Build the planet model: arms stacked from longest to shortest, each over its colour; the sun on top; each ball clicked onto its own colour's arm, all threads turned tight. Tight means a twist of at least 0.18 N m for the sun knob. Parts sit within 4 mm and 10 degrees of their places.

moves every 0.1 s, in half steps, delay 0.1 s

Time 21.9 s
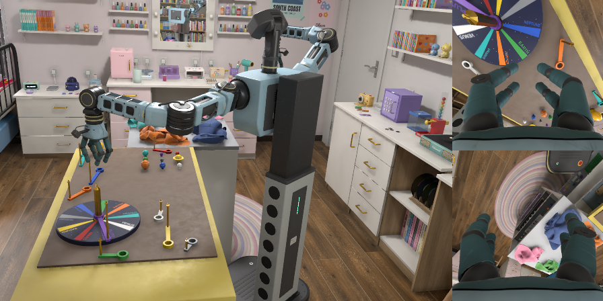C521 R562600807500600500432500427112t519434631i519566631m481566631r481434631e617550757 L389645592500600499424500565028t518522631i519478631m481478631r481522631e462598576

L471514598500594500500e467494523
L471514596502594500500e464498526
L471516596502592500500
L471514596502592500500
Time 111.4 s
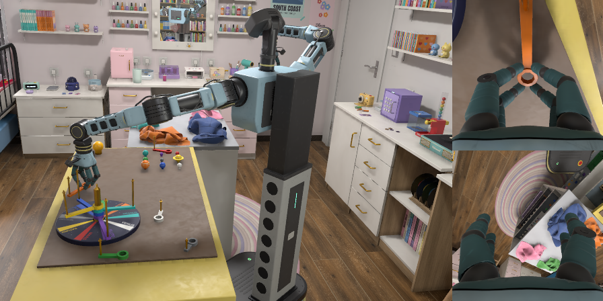C521 R559600816500600500432500426112t519434631i519566631m481566631r481434631e615550767 L370678615499600500409500542010t519512630i519487631m481488630r481512630e442600603

L508364475500462498500
L514362462500444498500
L518368453500430498500
L520394445500420498500e537478460
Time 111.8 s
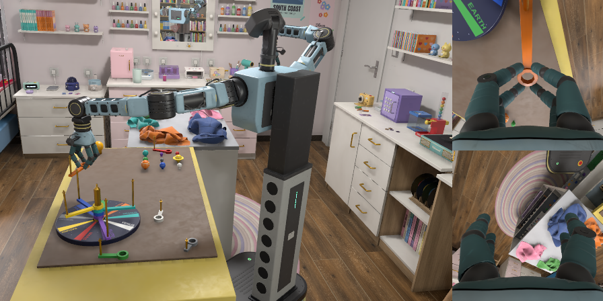C521 R559600816500600500432500426112t519434631i519566631m481566631r481434631e615550767 L372654610499600500402499518009t519512630i519487631m481488630r481512630e447594596

L523426442500412498500e536484464
L524462440500408498500e538490466
L526488441499408498500e540490467
L526504439499408498500t499494498m501503499e541492467
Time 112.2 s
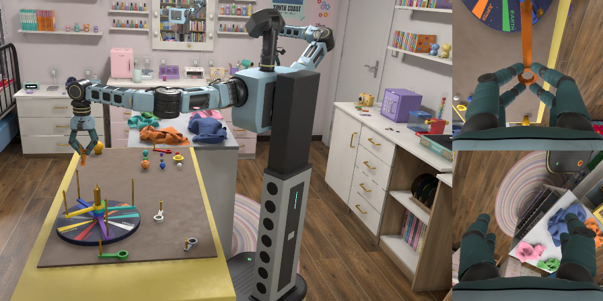C521 R559600816500600500432500426112t519434631i519566631m481566631r481434631e615550767 L377641600499600500406499466008t519512630i519487631m481490630r481511629e452592592

L528508439498408500500
L528508439500408500500
L528508441500410500500
L528510441500410498500
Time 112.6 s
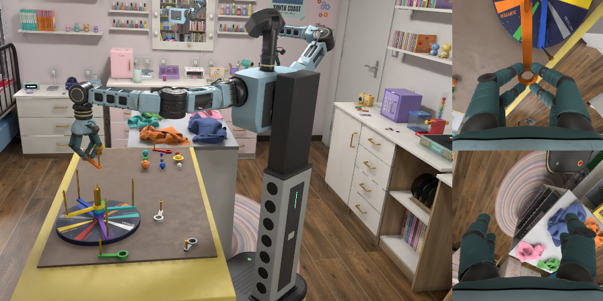C521 R559600816500600500432500426112t519434631i519566631m481566631r481434631e615550767 L382642589499600500439499421008t519512630i519487631m481490630r481511629e457590587

L530510442500408498500
L530510442498408500500i501511495m501503499r501496498
L530508442498408500500e537496478
L531508442498410500500
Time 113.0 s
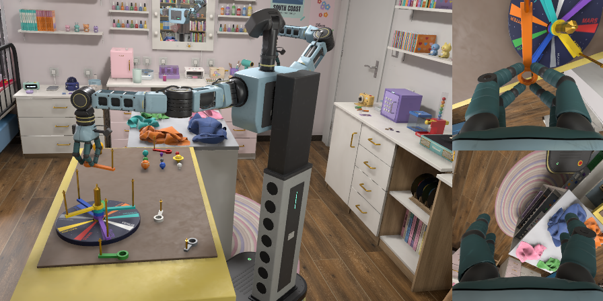C521 R559600816500600500432500426112t519434631i519566631m481566631r481434631e615550767 L387644578500600500490500400008t519512630i519487630m481490630r481511629e462589584

L531508442500410500500
L533510443500410500500
L533510443500410500500
L532510446500412498500i501511495m501503499r501496499e528498487
